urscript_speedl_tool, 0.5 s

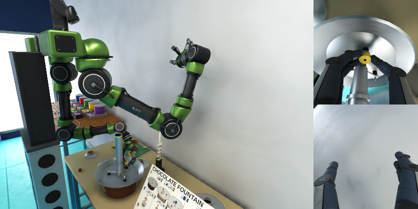R 132 -15 1009, -3 -29 96, 63 -75 -21, 126, tips 0 -75 146, 12 74 147, -12 74 147. L -180 679 978, -9 96 -26, 94 0 -33, 16, tips 0 17 145, 12 -17 146, -12 -16 146. Base. Camera 810, 1 28 96, 100 -2 0

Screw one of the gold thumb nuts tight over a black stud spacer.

speedl(in_tool([0.000, 0.000, 0.000, 0.00, 0.00, 0.00]), a=5) # right
rq_move(0) # right
set_thumb([0.000, 0.000, 0.000]) # right
set_index([0.000, 0.000, 0.000]) # right
set_middle([0.000, 0.000, 0.000]) # right
speedl(in_tool([-0.005, 0.001, 0.000, 0.54, -0.01, 1.91]), a=5) # left
rq_move(252) # left
set_thumb([0.000, 0.000, 0.000]) # left
set_index([0.000, 0.000, 0.000]) # left
set_middle([0.000, 0.000, 0.000]) # left
set_base([0.000, 0.000, 0.000])
